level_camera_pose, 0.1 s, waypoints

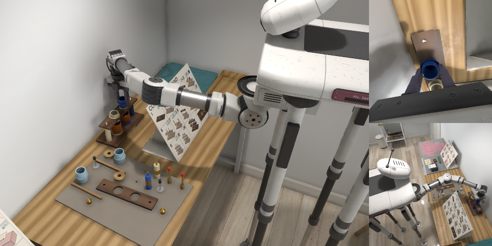R -287 961 1339, 2 100 1, 91 -1 -41, 40. Base. Camera 1126, 1 64 77, 100 -1 0
R428740585502600501591499459040 B500500500

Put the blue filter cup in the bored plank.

R428748585502600500591499459036
